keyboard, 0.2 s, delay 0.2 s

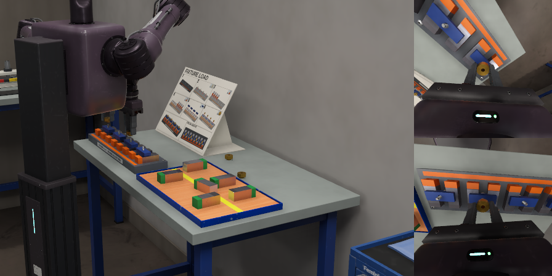R -284 655 2340, 0 100 0, -62 0 79, 28. L -398 658 2540, 0 100 0, -95 0 30, 27. Base. Camera 744, 0 28 96, 100 0 0

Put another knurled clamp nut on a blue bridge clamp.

R> x10 L> f6 x8
